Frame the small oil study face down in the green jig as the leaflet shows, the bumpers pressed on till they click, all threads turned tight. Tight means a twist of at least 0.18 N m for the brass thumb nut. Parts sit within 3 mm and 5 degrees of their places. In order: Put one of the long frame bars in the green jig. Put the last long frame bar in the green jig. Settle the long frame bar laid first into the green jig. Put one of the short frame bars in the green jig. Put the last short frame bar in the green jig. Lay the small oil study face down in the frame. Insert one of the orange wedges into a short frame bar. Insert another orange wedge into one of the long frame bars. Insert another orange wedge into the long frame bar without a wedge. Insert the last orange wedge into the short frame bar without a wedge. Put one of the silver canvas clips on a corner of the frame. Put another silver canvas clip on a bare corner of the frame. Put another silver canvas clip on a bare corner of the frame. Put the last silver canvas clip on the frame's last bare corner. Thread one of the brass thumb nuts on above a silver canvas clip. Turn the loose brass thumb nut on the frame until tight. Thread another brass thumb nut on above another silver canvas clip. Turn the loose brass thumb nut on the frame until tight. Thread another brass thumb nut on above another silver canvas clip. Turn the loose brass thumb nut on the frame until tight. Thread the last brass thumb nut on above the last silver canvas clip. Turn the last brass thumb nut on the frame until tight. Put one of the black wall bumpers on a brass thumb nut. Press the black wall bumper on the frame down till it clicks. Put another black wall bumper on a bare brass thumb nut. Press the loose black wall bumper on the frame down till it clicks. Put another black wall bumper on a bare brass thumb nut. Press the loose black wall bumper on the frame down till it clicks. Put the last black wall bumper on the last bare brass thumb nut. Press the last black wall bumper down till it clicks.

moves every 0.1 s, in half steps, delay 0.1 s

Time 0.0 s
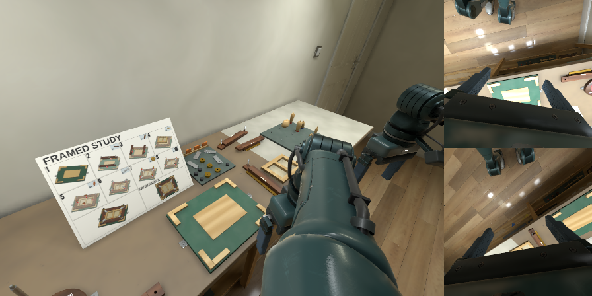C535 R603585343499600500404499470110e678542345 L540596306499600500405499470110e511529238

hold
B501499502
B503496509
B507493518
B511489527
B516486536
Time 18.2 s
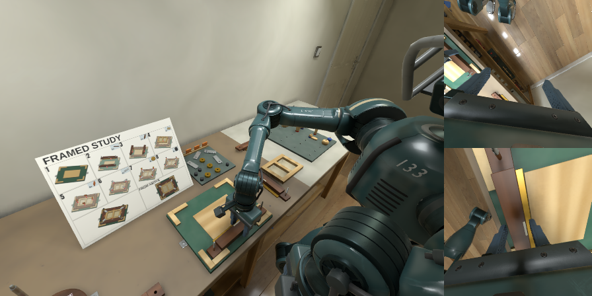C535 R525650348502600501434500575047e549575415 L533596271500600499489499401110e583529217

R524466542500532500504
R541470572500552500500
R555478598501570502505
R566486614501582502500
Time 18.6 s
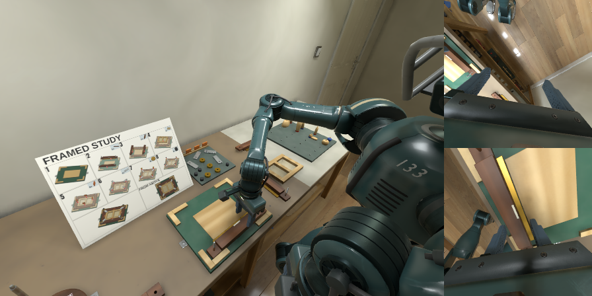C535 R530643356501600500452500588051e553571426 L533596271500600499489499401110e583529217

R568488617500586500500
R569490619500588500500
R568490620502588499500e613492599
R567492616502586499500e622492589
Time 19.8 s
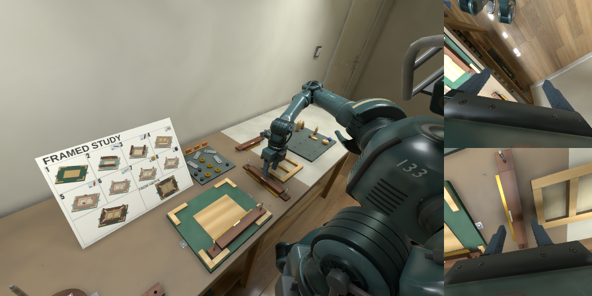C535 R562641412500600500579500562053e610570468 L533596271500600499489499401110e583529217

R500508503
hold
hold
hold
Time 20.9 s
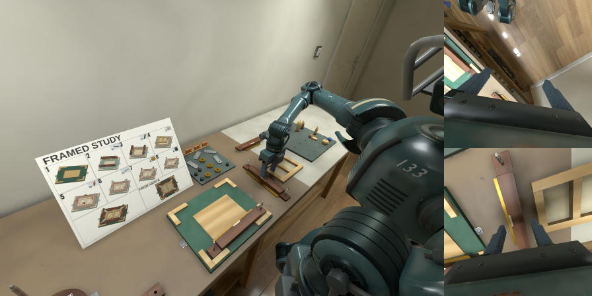C535 R560645412500600500580500560053e607571468 L533596271500600499489499401110e583529217

R500546500
R500536500
R500522500
R500510500
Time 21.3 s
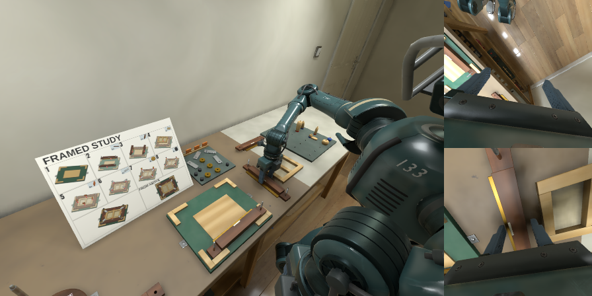C535 R559654412500600500580500560053e604574467 L533596271500600499489499401110e583529217

hold
hold
R500500500500500500468
hold
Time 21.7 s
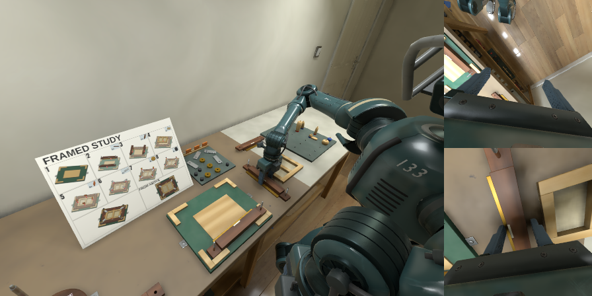C535 R559655412500600500580500560050e604574467 L533596271500600499489499401110e583529217

hold
hold
hold
hold
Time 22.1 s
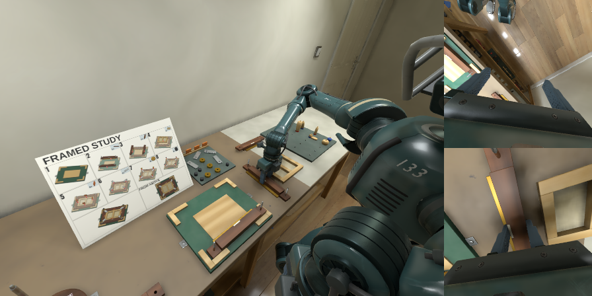C535 R559655412500600500580500560034e604574467 L533596271500600499489499401110e583529217

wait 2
R499488498500498500500
R492476496500494500500
R475468489500482500500
R458466480500468500500e457484489
R435474468500452500500
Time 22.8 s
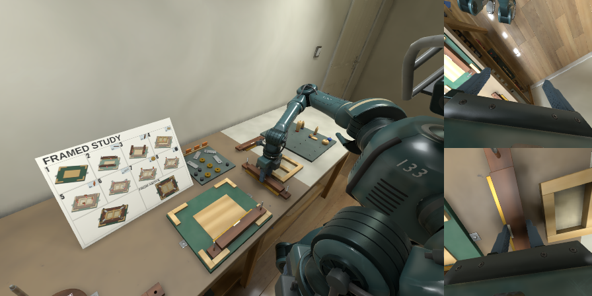C535 R556650411500600500574500567034e600572466 L533596271500600499489499401110e583529217

R416484461500440500500
R406490455500432500500
R404492452500428500500
R404492452498428501500
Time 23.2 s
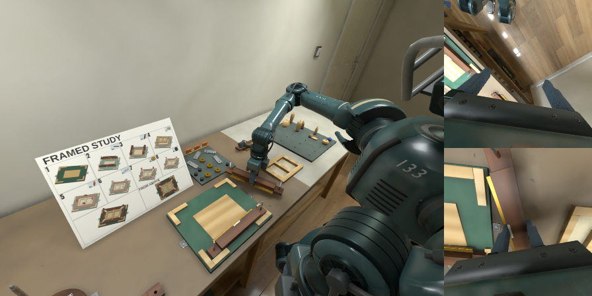C535 R542647403501600500544500590034e586571460 L533596271500600499489499401110e583529217

R405492454500428503500
R402492454500428503500e428496438
R405492454500428500500e428492432
R409492456500432500500e440500430
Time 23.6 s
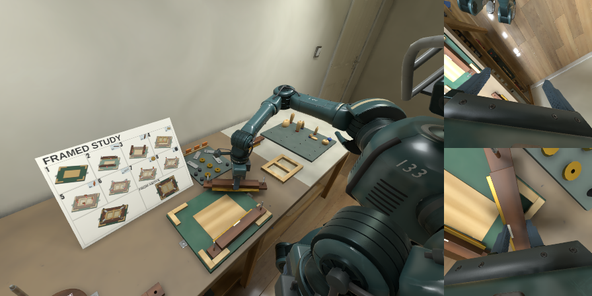C535 R519645392500600500487500599034e566570444 L533596271500600499489499401110e583529217

R414492459501436502500e449506435
R428494466501446502500e460504442
R443502475500456500500
R458506480500468500500
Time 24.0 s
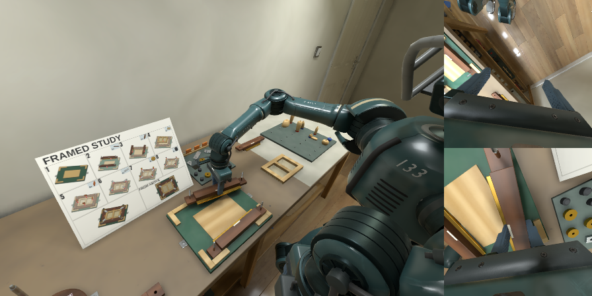C535 R504644384500600500450500587034e558571434 L533596271500600499489499401110e583528217

R470510486498476501500
R481508492500486503500
R488508495500492500500
R495508497500496500500
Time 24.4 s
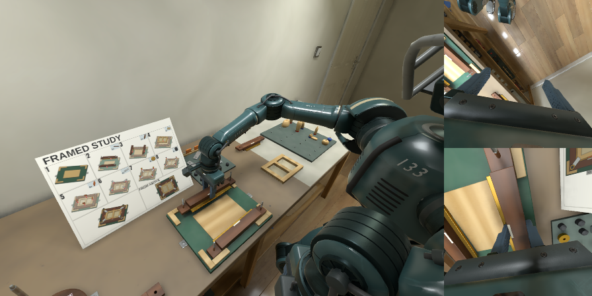C535 R497646381500600500435500576034e554573427 L533596271500600499489499401110e583528217

R499508498
R501504502
hold
hold
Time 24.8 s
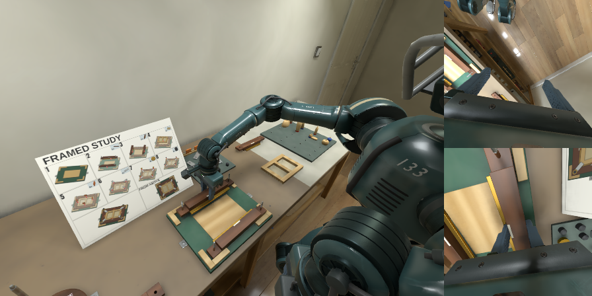C535 R497647381500600500434500575034e554574426 L533596271500600499489499401110e583528217

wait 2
R503498500
R507498499
R510500497502502499500
R512500495
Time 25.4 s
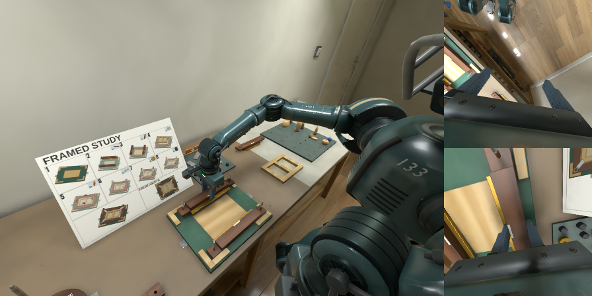C535 R498647381500600500434500575034e554574427 L533596271500600499489499401110e583528217

R512500495500502500500
R512498498500502500500
R512500498
R512500495502502499500
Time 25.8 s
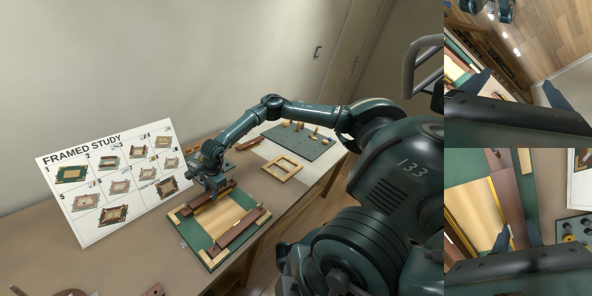C535 R500647380500600500435500576034e554574428 L533596271500600499489499401110e583528217

R509504498
R504506499500502500500
R500510500
R502512499502500499500
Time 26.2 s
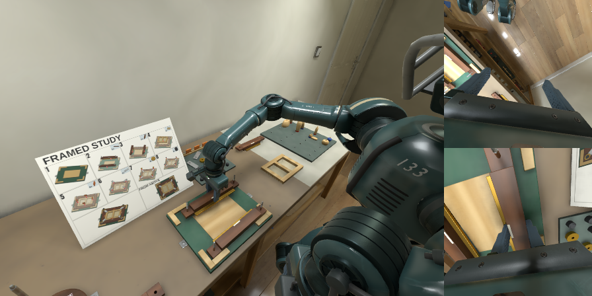C535 R501649380501600501436500577034e555574428 L533596271500600499489499401110e583528217

R504512499503500497500
R504508499503500497500
R500504500
R499506498
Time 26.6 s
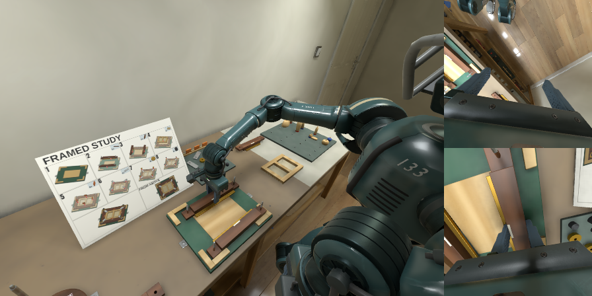C535 R502650379501600502436499577034e554575427 L533596271500600499489499401110e583528217

R499508498500500500500
R497510500498500501500
R497510503
R495514504498500504500
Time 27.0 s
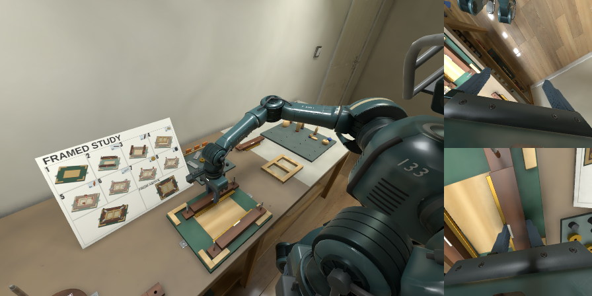C535 R501650379502600501436500577034e554575427 L533596271500600499489499401110e583528217

R495518504
R498500501500500500500
hold
hold
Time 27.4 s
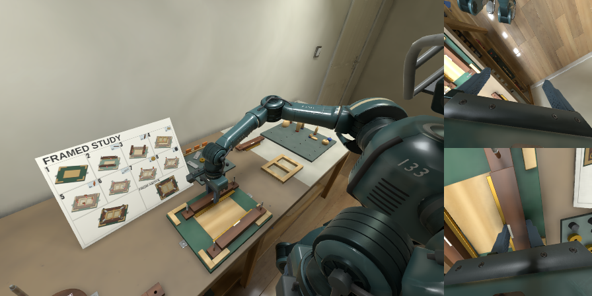C535 R501650379501600501436500577034e554575428 L533596271500600499489499401110e583528217

hold
hold
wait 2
R500496500
R500490500
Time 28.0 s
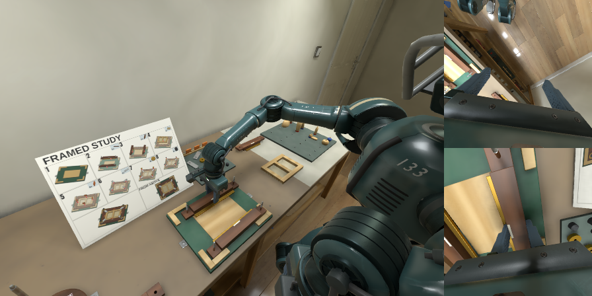C535 R501650379501600501436500577034e554575428 L533596271500600499489499401110e583528217

R499486498
R499484498
hold
R500496500
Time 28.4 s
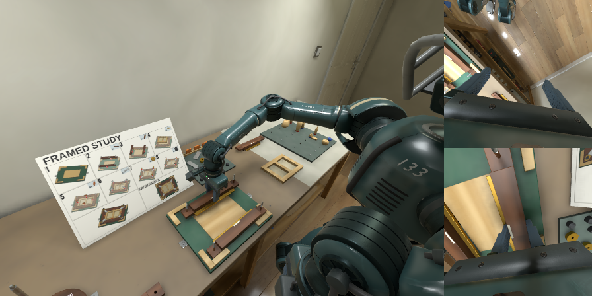C535 R501647379502600501436500577034e554574428 L533596271500600499489499401110e583528217

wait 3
R498498501
R494496502498500501500
R491498502
R494504502500500503500
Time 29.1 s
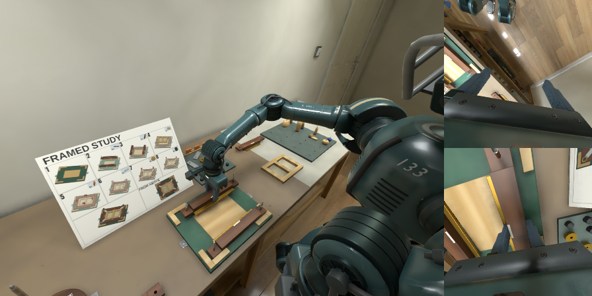C535 R500647380501600500436500577034e554574428 L533596271500600499489499401110e583528217

R500510500
R503512500
R503510500502500496500
R503510500503500495500
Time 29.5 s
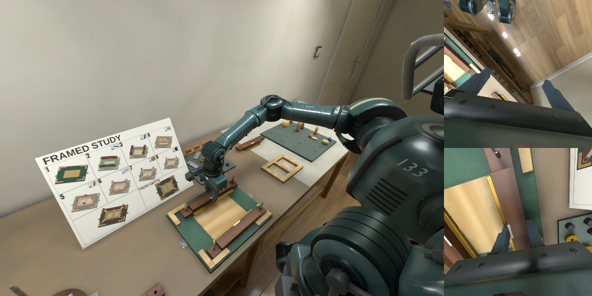C535 R500649380501600501436500577034e554575427 L533596271500600499489499401110e583528217

R500506497
R499504496
R497504497500500503500
R499506498498500504500
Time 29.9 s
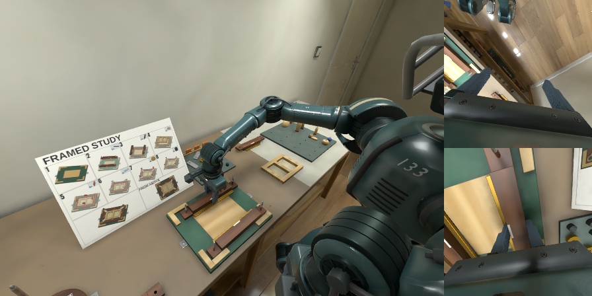C535 R500650379502600502436500577034e554575426 L533596271500600499489499401110e583528217

R496508501
R495508504
R495512504
R498518504
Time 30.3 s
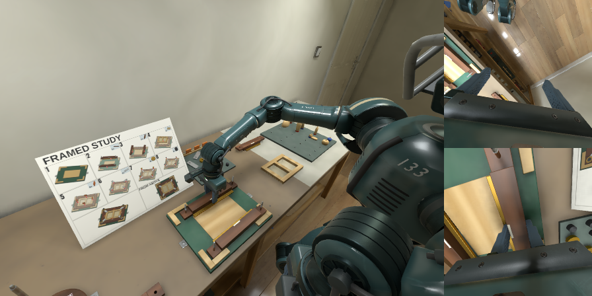C535 R500650379501600501436500577034e554575427 L533596271500600499489499401110e583528217

R500520503
R498500501500500500500
hold
hold
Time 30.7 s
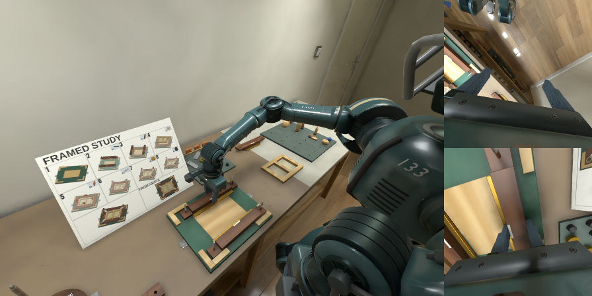C535 R500650380501600500436500577034e554575427 L533596271500600499489499401110e583528217

hold
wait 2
R500496500
R500490500
R500484500
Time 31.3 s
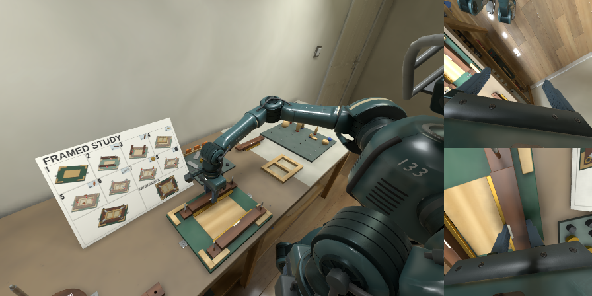C535 R500650380501600501436500577034e554575427 L533596271500600499489499401110e583528217

R500484500
hold
hold
hold
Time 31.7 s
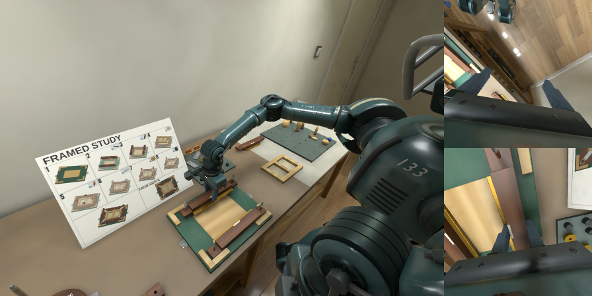C535 R500647380501600501436500577034e554574427 L533596271500600499489499401110e583528217

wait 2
R497498500
R494498502
R491498505498502501500
R489500506
R494502505500502500500
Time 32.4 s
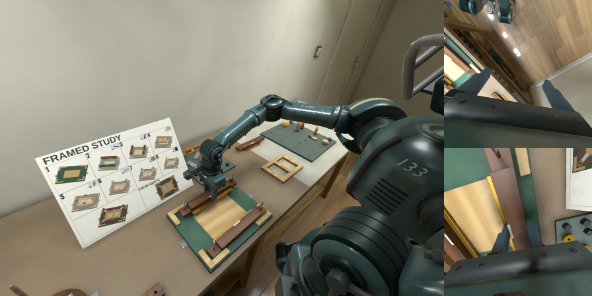C535 R499647380501600500437500577034e554574427 L533596271500600499489499401110e583528217

R501506502503500497500
R502508499505500496500
R497504497
R497502497498500501500
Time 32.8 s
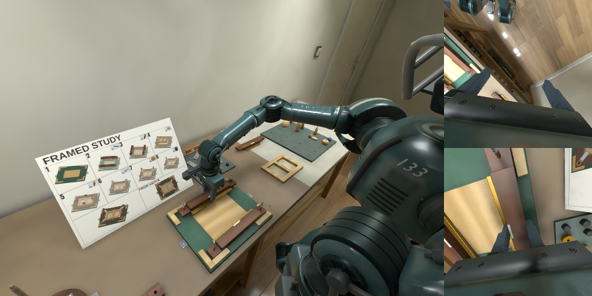C535 R498649380503600502437500578034e553575425 L533596271500600499489499401110e583528217

R497502500495500504500
R498504501
R495502504
R498504504
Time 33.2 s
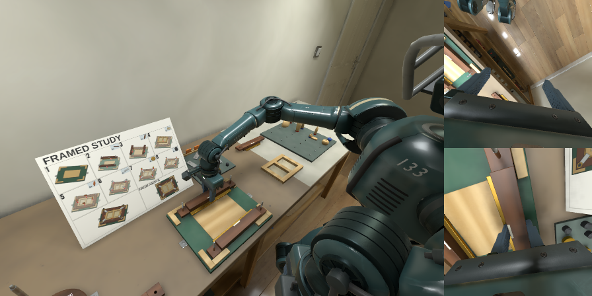C535 R498649380501600500437501578034e554575426 L533596271500600499489499401110e583528217

R498506504
R500510503501502502500
R501508502
hold
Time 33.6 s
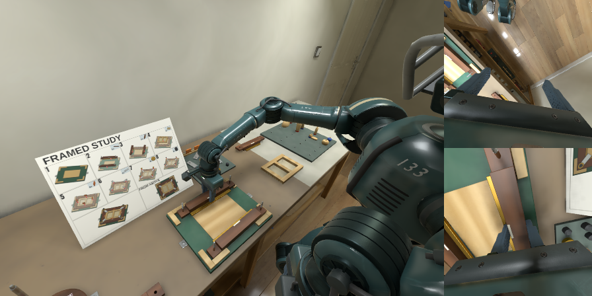C535 R497650381501600500436500577034e554576426 L533596271500600499489499401110e583528217

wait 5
R501504502
R501500502
R501492502
R501486502
R500484500
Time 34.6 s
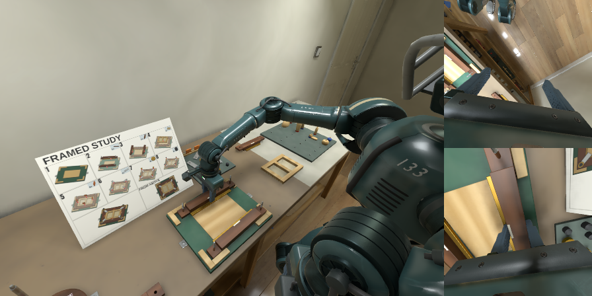C535 R498650381501600500437500577034e554576426 L533596271500600499489499401110e583528217

R499488498
R499492498
hold
hold
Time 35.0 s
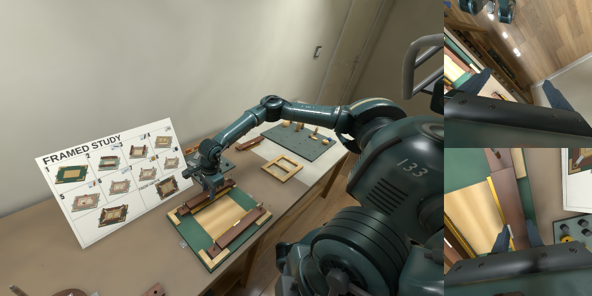C535 R497647381500600500437500578034e554574427 L533596271500600499489499401110e583528217

hold
R500500500
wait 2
R501500502
R507498505498502501500
R508500506500504500500
R507504505502502499500
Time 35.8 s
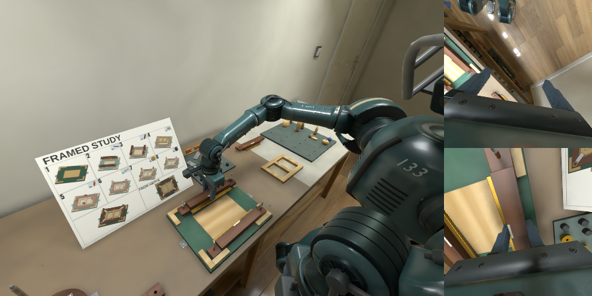C535 R498647382500600500438500579034e555574428 L533596271500600499489499401110e583528217

R504506502503500495500
R500506497
R496502495500500500500
R497504497498500504500
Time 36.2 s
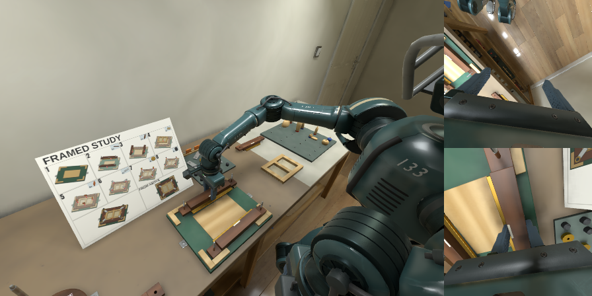C535 R498648381501600501438500579034e554575427 L533596271500600499489499401110e583528217

R498504501
R498504504
R497504505498500501500
R498508504
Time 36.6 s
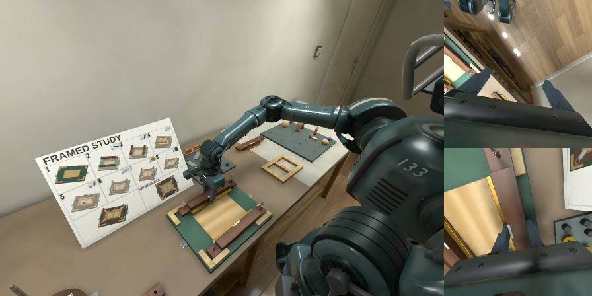C535 R498649382500600500438500578034e554575428 L533596271500600499489499401110e583528217

R501510502
R503510500
R504512499
hold
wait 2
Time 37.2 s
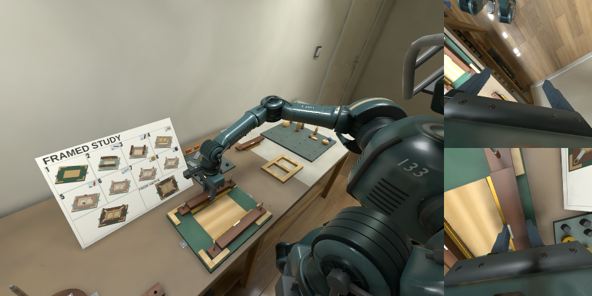C535 R498649382499600500438500579034e555575428 L533596271500600499489499401110e583528217

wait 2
R504508499
R504504499
R504498499
R503492500
R500488500
R499486498
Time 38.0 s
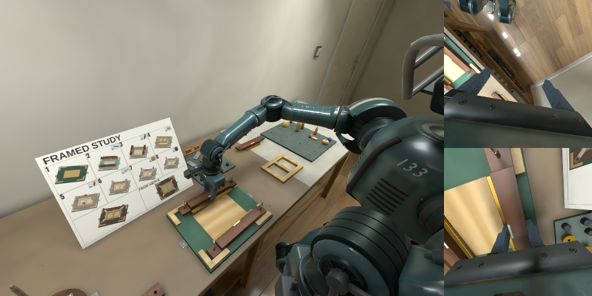C535 R498649382499600499438500579034e555575429 L533596271500600499489499401110e583528217

hold
hold
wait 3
R502500499
R502502496502500499500
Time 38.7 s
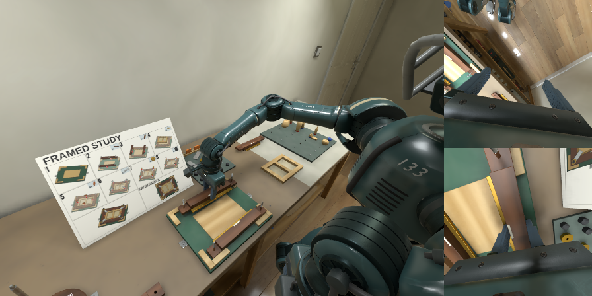C535 R498647382499600500438500579034e555574429 L533596271500600499489499401110e583528217

R505506496503500497500
R507508496503498495500
R504508499503500495500
R500504497
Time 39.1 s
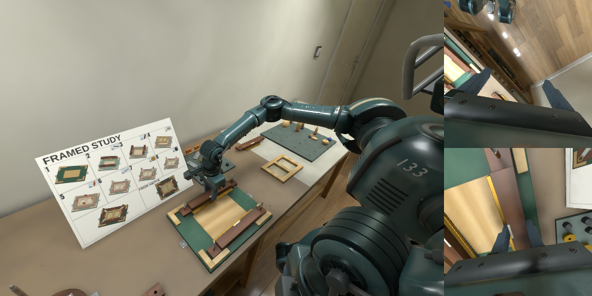C535 R499649381502600502438500578034e554575427 L533596271500600499489499401110e583528217

R497502497500500500500
R496504498498500504500
R497504500497500505500
R497502503
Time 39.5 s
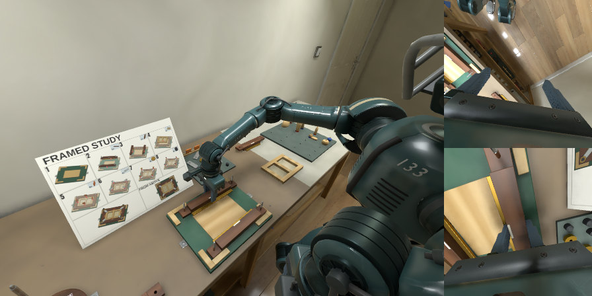C535 R499650381501600501438500579034e554575426 L533596271500600499489499401110e583528217

R498502504
R498508504
R501512502
hold
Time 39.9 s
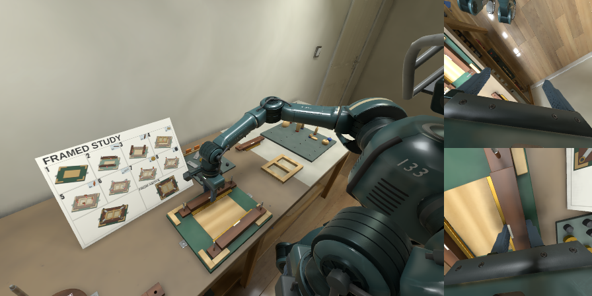C535 R499650381501600500438500578034e554576427 L533596271500600499489499401110e583528217

R503512500
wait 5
R503508500
R503502500
R503496500
R501488502
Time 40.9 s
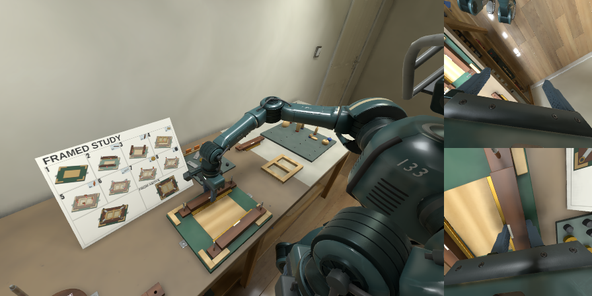C535 R499650381501600500438500578034e554576427 L533596271500600499489499401110e583528217

R500482500
R500484500
hold
hold
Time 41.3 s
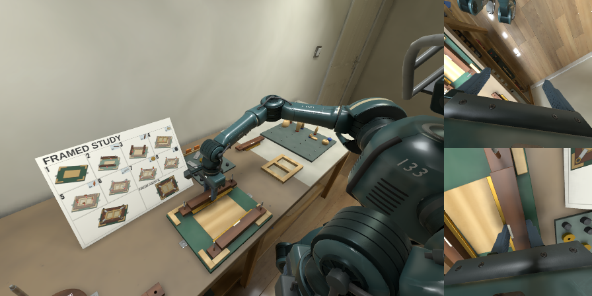C535 R499647381500600501438500578034e555574428 L533596271500600499489499401110e583528217

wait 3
R500498497
R503496495498498501500
R504494492498496501500
R503498495
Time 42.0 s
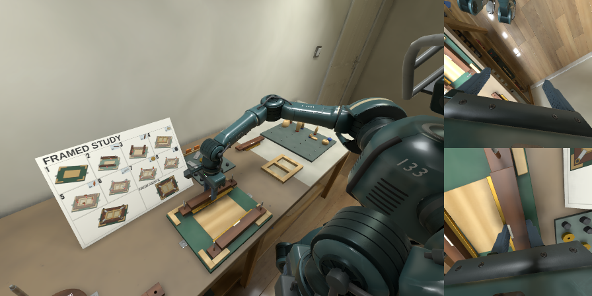C535 R499647380500600500437500578034e555574428 L533596271500600499489499401110e583528217

R502506496
R502510499
R503510500502500499500
R504510502503500497500
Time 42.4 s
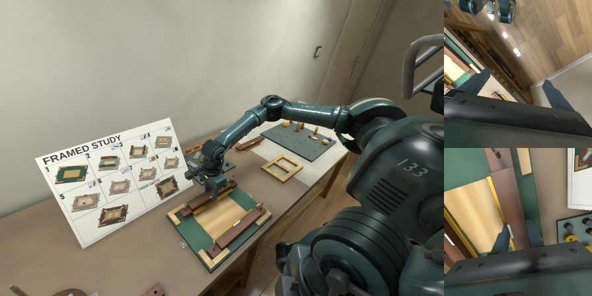C535 R500648380500600500437500577034e555575428 L533596271500600499489499401110e583528217

R503510500505500496500
R499506498
R496502495500500500500
R497504497497500503500
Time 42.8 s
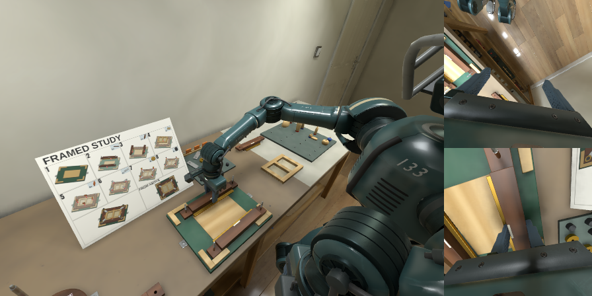C535 R500650380502600502437500577034e554575426 L533596271500600499489499401110e583528217

R497504500497500503500
R498504504
R497506505
R498510504500500503500
